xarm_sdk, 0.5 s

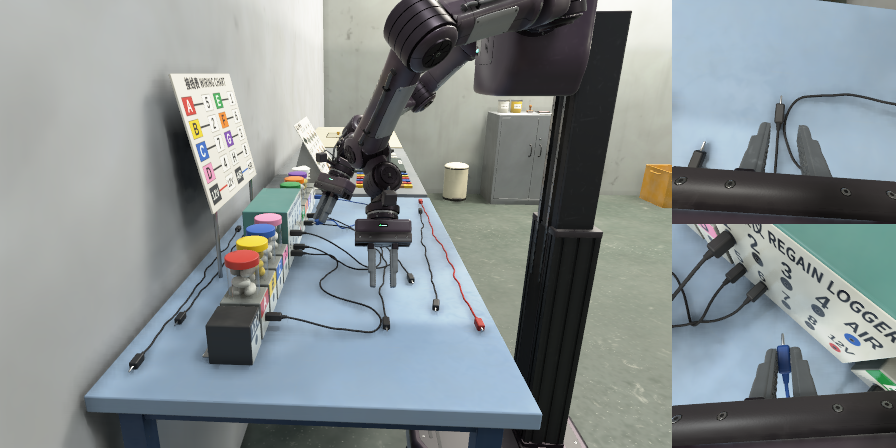R 528 -53 84, 39 38 -84, 74 -67 4, 13. L 368 337 77, -1 54 -84, 100 2 0, 28. Base. Camera 407 1150 462, 6 -95 -31, -100 -6 0
right.set_servo_cartesian([528.3, -52.6, 83.8, 177.2, -33.1, 49.6])
right.set_gripper_position(100)
left.set_servo_cartesian([368.2, 336.9, 77.3, 180.0, -33.0, 91.4])
left.set_gripper_position(217)
base.move(0.0, 0.0, 0.0)

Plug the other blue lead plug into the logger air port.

right.set_servo_cartesian([527.8, -66.8, 99.2, 178.3, -33.2, 28.9])
right.set_gripper_position(0)
left.set_servo_cartesian([368.4, 337.1, 77.2, 180.0, -33.1, 91.4])
base.move(0.1, 0.0, 0.0)
